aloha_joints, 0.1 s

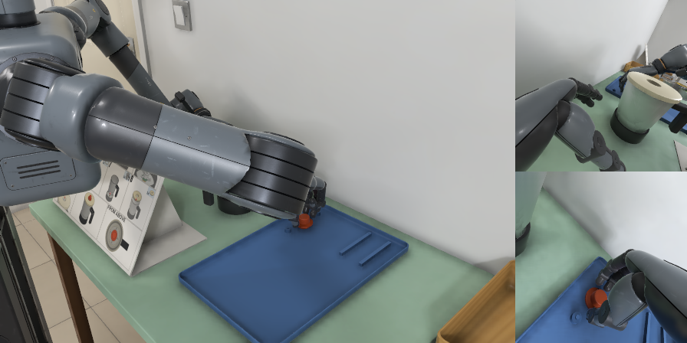R joints 64 49 -95 108 25 -43 72, 535 -10 32, 1 0 -100, 85 53 0, 40, tips 17 18 124, 26 75 125, 6 74 124, -13 40 67. L joints 52 90 -109 99 23 51 94, 430 281 83, -28 -79 -55, -92 38 -8, 96, tips 17 13 122, 29 -106 123, 6 -107 125, -13 -40 66. Torso joints 678. Base. Camera 140 -845 618, 29 84 -45, 94 -35 -4
[0.909, 1.578, -1.904, 1.720, 0.398, 0.882, 1.643, 1.00, 0.017, 0.013, 0.122, 0.029, -0.106, 0.123, 0.006, -0.107, 0.125, -0.013, -0.040, 0.066, 1.109, 0.855, -1.655, 1.891, 0.445, -0.756, 1.251, 0.41, 0.017, 0.018, 0.124, 0.026, 0.075, 0.125, 0.006, 0.074, 0.124, -0.013, 0.040, 0.067, 0.678, 0.000, 0.000, 0.000]

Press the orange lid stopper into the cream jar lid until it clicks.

[0.909, 1.578, -1.904, 1.720, 0.398, 0.882, 1.643, 1.00, 0.017, 0.014, 0.122, 0.029, -0.105, 0.123, 0.006, -0.107, 0.125, -0.013, -0.040, 0.066, 1.101, 0.848, -1.655, 1.880, 0.436, -0.751, 1.252, 0.42, 0.017, 0.018, 0.124, 0.026, 0.076, 0.125, 0.006, 0.074, 0.124, -0.013, 0.040, 0.067, 0.678, 0.000, 0.000, 0.000]
